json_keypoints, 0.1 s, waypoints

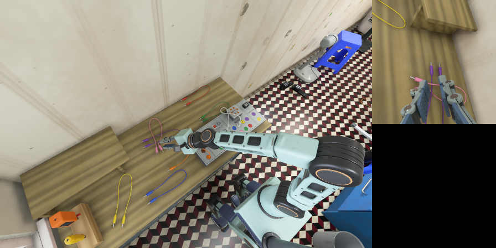R 536 274 168, 56 43 -71, 77 4 63, 20. Base. Camera 248 396 952, 36 -30 -88, -58 -81 4
{"arm": {"points": [469.6, 221.9, 253.1, 520.8, 273.2, 155.4, 551.7, 274.9, 180.7]}, "base": [0.0, 0.0, 0.000]}

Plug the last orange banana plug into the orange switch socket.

{"arm": {"points": [466.0, 209.8, 240.9, 500.2, 272.0, 142.1, 534.4, 271.7, 161.6]}, "base": [0.1, -0.7, 0.000]}
